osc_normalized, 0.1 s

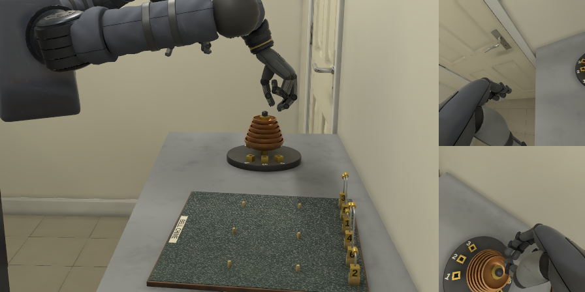R 578 -182 149, -16 12 -98, 80 -57 -20, 6, tips 17 44 120, 24 65 125, 6 65 125, -10 40 66, -22 39 59. L 485 104 247, 0 0 -100, -100 0 0, 96, tips 15 12 123, 21 -106 124, 4 -106 125, -13 -107 122, -28 -104 102. Base. Camera -248 -1460 491, 45 85 -29, 88 -47 0

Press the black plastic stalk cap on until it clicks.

[-0.012, 0.012, 0.004, -0.016, -0.021, 0.001, 0.57, -0.001, -0.011, 0.003, 0.000, 0.000, 0.000, 0.000, 0.000, 0.000, 0.000, 0.000, 0.000, 0.000, 0.000, 0.000, 0.000, 0.000, 0.000, 0.000, 0.000, 0.000, -1.00, 0.000, 0.000, 0.000, 0.000, 0.000, 0.000, 0.000, 0.000, 0.000, 0.000, 0.000, 0.000, 0.000, 0.000, 0.000, 0.000, 0.000, 0.000]
